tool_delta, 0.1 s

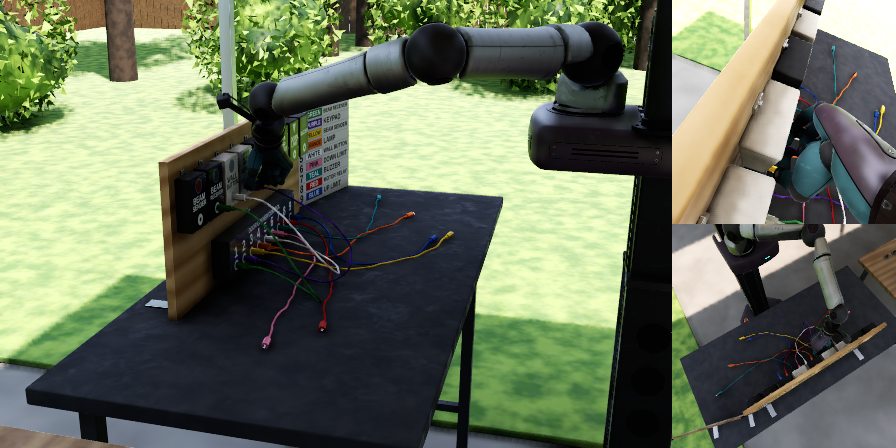R -171 471 1675, -34 94 -1, 34 14 93, 2, tips 16 35 105, 19 58 108, 7 45 62, -10 43 55, -22 42 51. Base. Camera 645, 0 31 95, 100 0 0

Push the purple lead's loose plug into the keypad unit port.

R500500500500500500506t500495500i499503499m500500501r500500501l500500500
